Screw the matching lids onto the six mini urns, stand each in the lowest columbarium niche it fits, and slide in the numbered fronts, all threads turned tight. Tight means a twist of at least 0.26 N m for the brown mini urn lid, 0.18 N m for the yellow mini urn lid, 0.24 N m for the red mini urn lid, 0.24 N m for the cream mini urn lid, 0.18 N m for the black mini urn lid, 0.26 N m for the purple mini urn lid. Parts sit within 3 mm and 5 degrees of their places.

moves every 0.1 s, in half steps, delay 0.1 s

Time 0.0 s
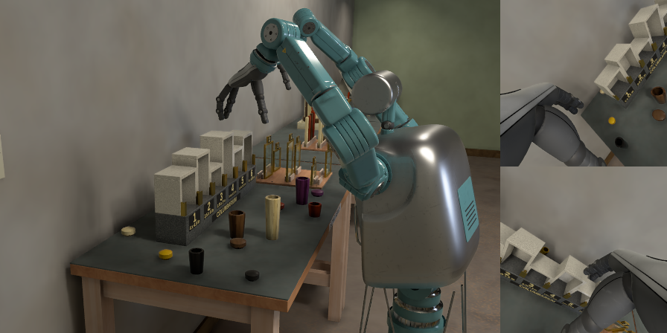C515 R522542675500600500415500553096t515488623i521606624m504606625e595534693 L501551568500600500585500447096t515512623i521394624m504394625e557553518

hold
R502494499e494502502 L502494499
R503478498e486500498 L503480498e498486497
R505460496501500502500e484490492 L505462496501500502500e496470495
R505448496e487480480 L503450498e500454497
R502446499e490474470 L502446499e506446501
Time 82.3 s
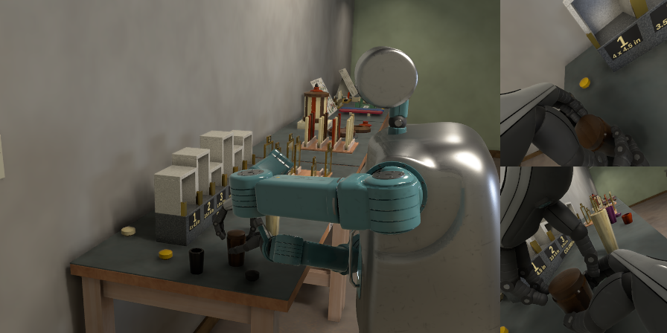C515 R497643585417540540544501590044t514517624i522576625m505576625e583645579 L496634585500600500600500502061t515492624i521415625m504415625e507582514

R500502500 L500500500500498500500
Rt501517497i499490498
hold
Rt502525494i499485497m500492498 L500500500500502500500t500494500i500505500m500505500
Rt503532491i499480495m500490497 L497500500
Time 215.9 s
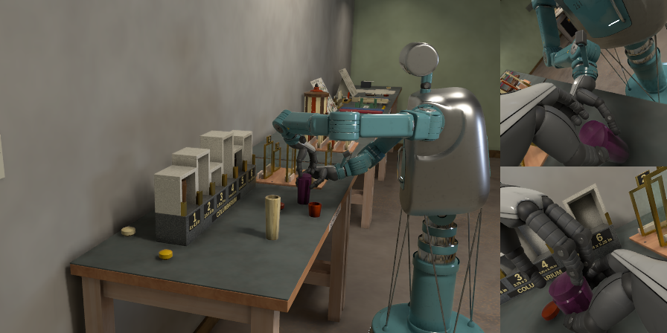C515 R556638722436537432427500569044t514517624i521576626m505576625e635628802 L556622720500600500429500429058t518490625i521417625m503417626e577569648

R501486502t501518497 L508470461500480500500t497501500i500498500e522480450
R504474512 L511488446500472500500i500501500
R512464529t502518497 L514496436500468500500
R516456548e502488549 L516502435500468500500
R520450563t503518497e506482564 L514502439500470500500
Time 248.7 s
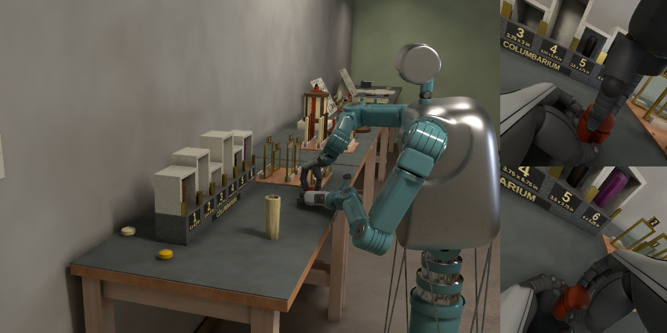C515 R562642720500600499444500583035t515521624i521571625m504571625e608579766 L562651719497537593600502503036t516479624i520428625m504429625e593642603

R500506500502584499500e448452442
R502506499502566499500e464458452
R502506499500538500500
hold
R500506500500504500500
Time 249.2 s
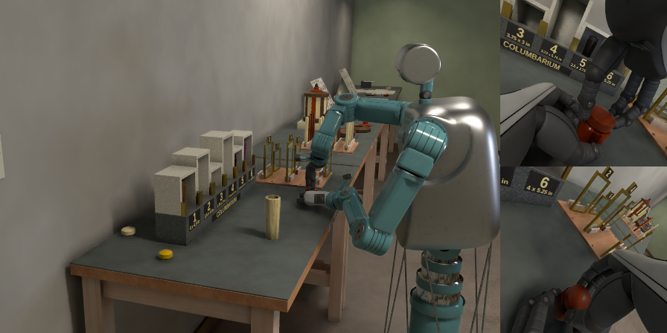C515 R562642720500600500497500600035t516521624i521571625m504571625e597570753 L562651719497537593600502503036t516479624i520428625m504429625e593642603

R500506500
hold
Rt502516497i499490498m500495499 Lt500475493i500517495m500508497
R500504500499498498500t501500500i500499500m500499500 Lt499478494i500515496m500507498
R503504500499496498500t500499500i500501500m500501500 Lt499480495i500514497m500506498
R503504500500492500500t500499500i500502500m500502500e501492502 Lt499482496i500513497
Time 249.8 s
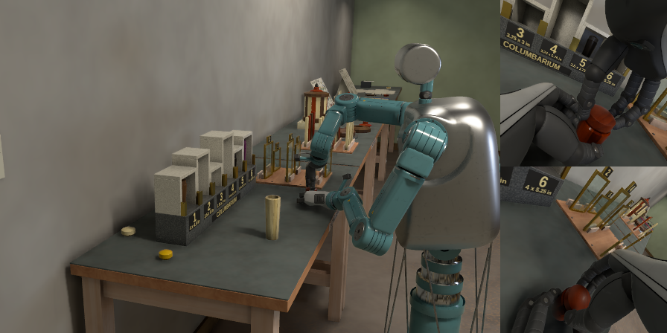C515 R562642720500600500496500600038t516519625i522573625m504572625e597570753 L562651719497537593600502503036t515480624i521428625m504429625e593642603

R502502499500484500500t500499500i500502500m500502500 Lt499483496i500512497m501505498
R500498500500470500500t500498500i500502500m500503500
R498498501500456500500t500493500i500507500m500508500 Lt499484497i500511498m500505499
R500500500500448500500t499494500m500506500
R500500500500436500500t499497500i499503500e526478531 Lt499484497
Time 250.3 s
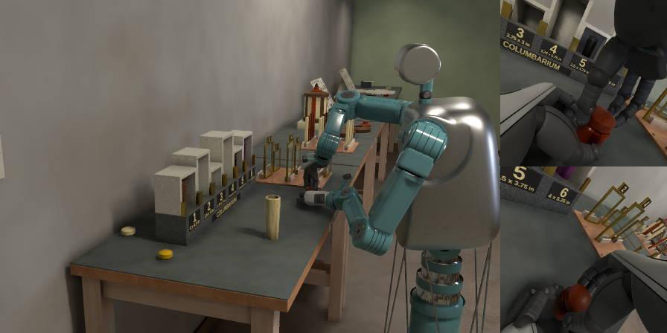C515 R562642720500600500466500594051t515514625i522580626m504580625e599567756 L562651719497537593600502503037t515480624i521428625m504429625e593642603

R498500501500418500500
R500500500500406500500e552476551 Lt499485497i500510498
R500500500500404500500
R500500500500404500500e571482559
R501502502499402498500e579496560 Lt499488498i500509498m500504499
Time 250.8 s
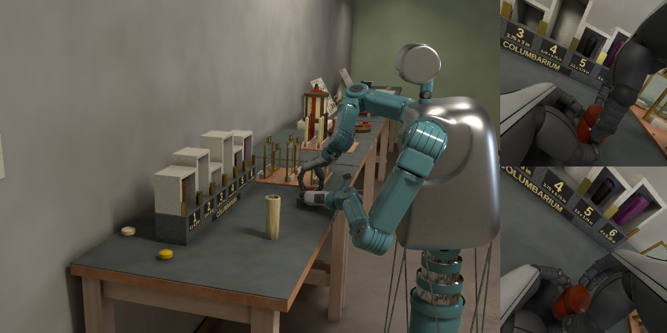C515 R562642720500600501408500540052t515513625i521580626m504580625e613561770 L562651719497537593600502503037t515480624i521428625m504429625e593642603

R503500500499402498500e580510555 Lt499486498i500510498
R500500500497402500500e570510542
R498500501498410501500 Lt499485497
R498500501498424501500
R500500497499434498500 Lt500487498i500508499
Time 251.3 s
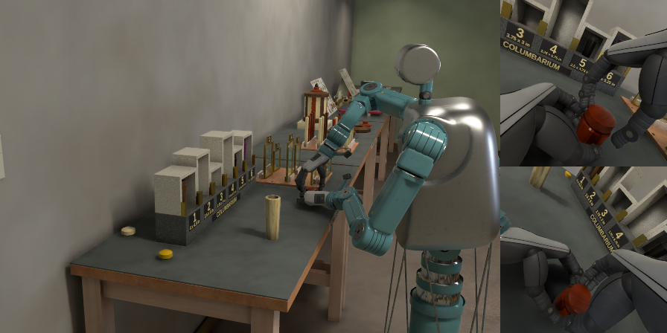C515 R563643720500600500409501459052t515513625i521580626m504580625e627560778 L562651719497537593600502503037t514480624i522428625m504429625e593643603

R499500498499442498500 Lt500489498
R497498502500456503500e475452471 Lt500487498i500509498
R494498502500466503500 Lt500485497i499510497
R497500500500466500500
R500500500500466500500e519566528 Lt500487497i499509498
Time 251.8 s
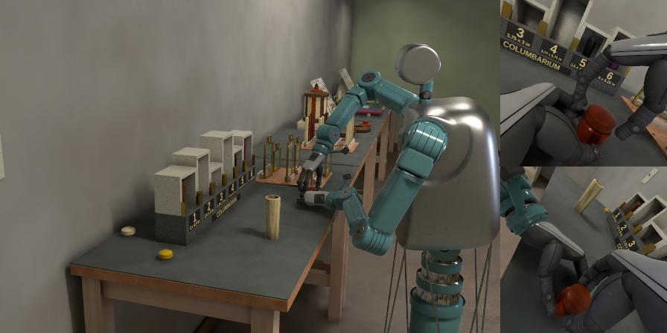C515 R562642720500600500432500426052t515513625i521580626m504580625e624554775 L562651719497537593600502503037t515480624i521428625m504429625e593643603

R503500500500466500500e519570525 Lt500489498i500507499m500503499
R503500500500454500500e511574517 Lt500488498i500509499m501504499
R500502500500432500500 Lt500490499i500507499m501503499
R500502500500414500500
R500500500500404500500 Lm500503499
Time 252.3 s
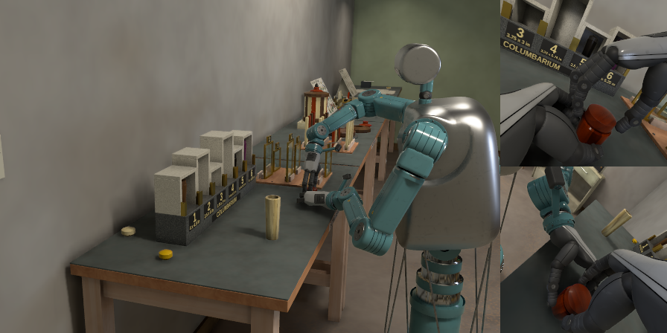C515 R562642720500600500477500403052t515513625i521580626m504580625e623571777 L562651719497537593600502503037t515480625i521427625m504429625e593642603

R502500499500408500500
R500500500500422500500e445512461
R500500500500444500500
R500500500500472500500
hold
